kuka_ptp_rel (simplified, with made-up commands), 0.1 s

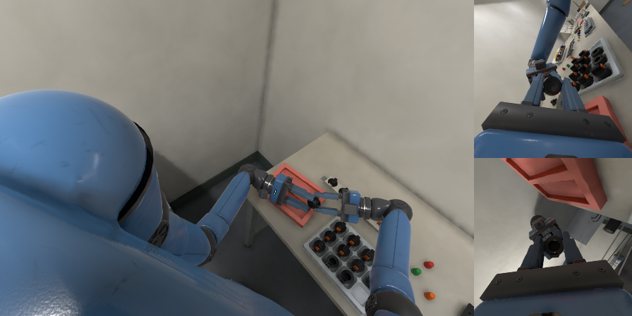R joints -6 30 51 72 -102 -147, 517 40 904, -36 89 -27, -61 -44 -66, 38. L joints 11 6 75 92 -93 16, 488 65 917, 14 -99 3, -40 -9 -91, 37. Torso joints 686. Base. Camera 88 46 1603, 47 37 -80, 62 -78 0

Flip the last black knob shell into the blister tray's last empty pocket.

R: GRIP(32.6)
L: GRIP(48.0)
